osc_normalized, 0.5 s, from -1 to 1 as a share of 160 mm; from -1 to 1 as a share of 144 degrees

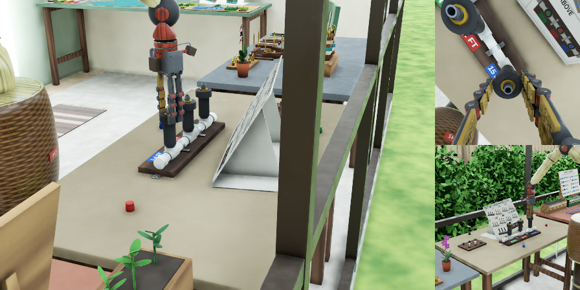R 539 27 158, 0 0 -100, 70 -72 0, 50. Base. Camera 797 -1336 633, -8 92 -38, 100 9 -1

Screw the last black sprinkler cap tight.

[0.003, 0.001, -0.002, 0.000, 0.000, -0.057, 0.05, 0.000, 0.000, 0.000]
